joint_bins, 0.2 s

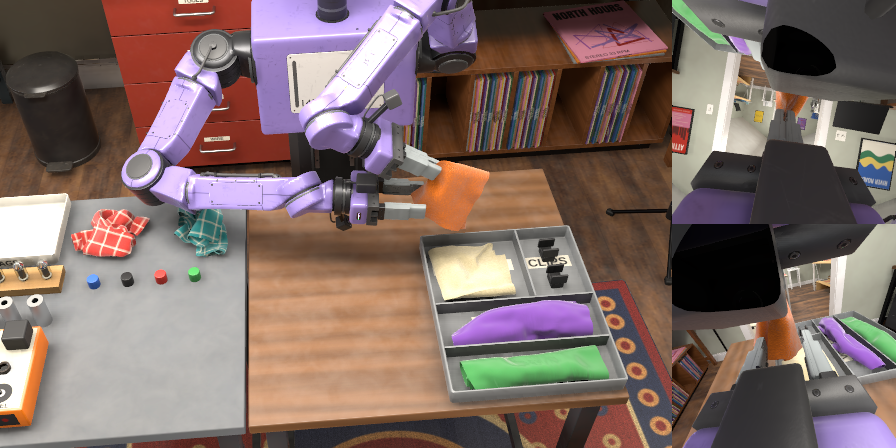R joints 62 34 111 110 -59 -25 -37, 452 122 172, 10 99 -6, 100 -10 0, 49. L joints 150 -8 42 90 -6 -137 8, 452 142 246, 9 86 -49, -99 10 0, 4. Torso joints 617. Base. Camera 1461 -80 1177, -69 4 -72, 8 100 -2

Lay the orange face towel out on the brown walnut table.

116 123 135 126 132 129 114 134 128 122 125 128 129 126 129 10 128 128 128 128
